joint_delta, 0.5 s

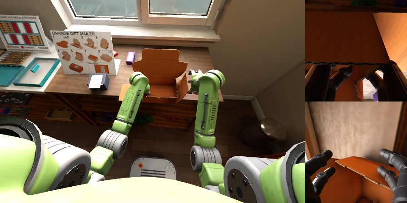R joints 0 -18 55 92 35 -108 -146, 578 -197 152, 65 1 -76, -76 -1 -65, 84, tips 18 -50 146, 18 50 146, -18 49 147, -18 -50 147. L joints -13 -14 60 60 25 -99 -45, 580 104 25, 42 1 -91, -2 100 0, 0, tips 18 5 145, 18 -8 145, -18 -5 146, -18 10 147. Torso joints 727. Base. Head 4 59. Camera 95 4 699, 52 4 -86, 8 -100 0

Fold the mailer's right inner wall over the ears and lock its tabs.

R384573512414446467609501t500500500i500500500m500498501r500500500 L500499479497486531488500t501492497i500513496m500509496r500489494 T499 B500500500 E500499
